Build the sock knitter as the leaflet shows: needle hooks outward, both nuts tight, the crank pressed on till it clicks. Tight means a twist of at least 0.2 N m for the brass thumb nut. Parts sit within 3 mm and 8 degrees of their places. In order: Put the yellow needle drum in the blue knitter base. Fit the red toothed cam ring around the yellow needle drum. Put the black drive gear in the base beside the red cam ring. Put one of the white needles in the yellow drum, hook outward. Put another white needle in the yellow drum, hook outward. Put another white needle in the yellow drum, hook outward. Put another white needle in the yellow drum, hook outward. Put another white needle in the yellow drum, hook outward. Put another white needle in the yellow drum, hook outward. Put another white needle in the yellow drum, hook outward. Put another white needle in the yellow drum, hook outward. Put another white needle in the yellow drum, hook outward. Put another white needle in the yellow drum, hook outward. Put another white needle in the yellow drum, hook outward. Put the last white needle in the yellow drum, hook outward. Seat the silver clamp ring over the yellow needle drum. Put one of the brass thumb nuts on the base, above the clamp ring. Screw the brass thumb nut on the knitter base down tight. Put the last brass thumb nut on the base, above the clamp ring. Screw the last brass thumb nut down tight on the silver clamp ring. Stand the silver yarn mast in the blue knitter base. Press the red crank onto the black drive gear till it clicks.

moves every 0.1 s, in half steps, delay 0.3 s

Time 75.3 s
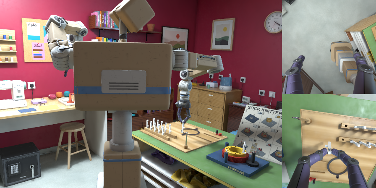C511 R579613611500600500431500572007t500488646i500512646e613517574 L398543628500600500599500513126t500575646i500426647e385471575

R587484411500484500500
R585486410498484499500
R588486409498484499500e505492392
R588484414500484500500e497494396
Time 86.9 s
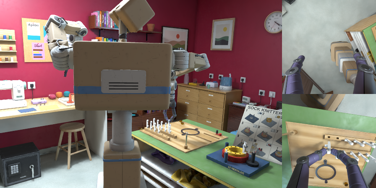C511 R557613617500600501429500570008t500487645i500511646e600515591 L397543628500600500599500512126t500575646i500426647e384470575

R597488427498472499500
R597488427498472499500
R600488426500470500500
R597488427500470500500
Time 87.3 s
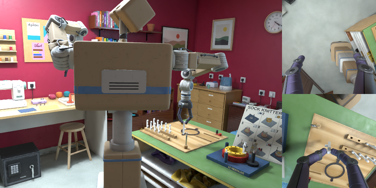C511 R579611601500600500415500553007t500487646i500511646e617514568 L398543628500600500599500513126t500575646i500426647e385471575

R598488425499470497500
R598490425499470497500
R597488427499472497500
R599488428499472497500
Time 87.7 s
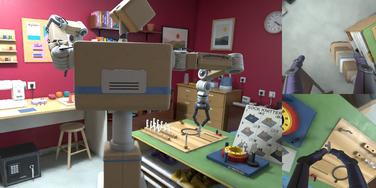C511 R602609585499600500406499533007t500487646i500511646e623514539 L398543628500600500599500513126t500575646i500426647e385471575

R600488426501470498500
R597488427501470498500
R596488429499470497500e490490466
R589496434499472497500
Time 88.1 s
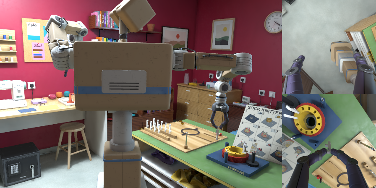C511 R624607569500600500401500512007t500487646i500511646e621512520 L398543628500600500599500513126t500575646i500426647e385471575

R574508442499478497500
R546522464499486497500
R519530483
R503520495501496498500
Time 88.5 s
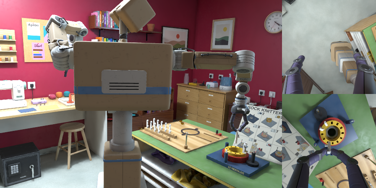C511 R642606556500600500400500493007t500487646i500511646e619510515 L398543628500600500599500512126t500575646i500426647e385471575

hold
R496496498500500500500
hold
hold
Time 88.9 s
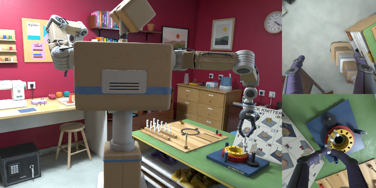C511 R649612551500600500401500486007t500487646i500511646e620511516 L398543628500600500599500513126t500575646i500426647e385471575

R499498497
hold
R496498498499500497500
R496498500
R496500498498502499500
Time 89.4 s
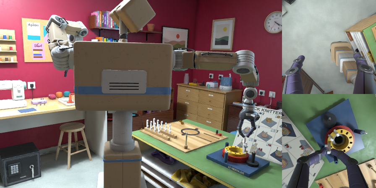C511 R649611551500600500401500486007t500487646i500511646e620511516 L398543628500600500599500513126t500575646i500426647e385471575

R496502498
hold
R498502499
R499502497
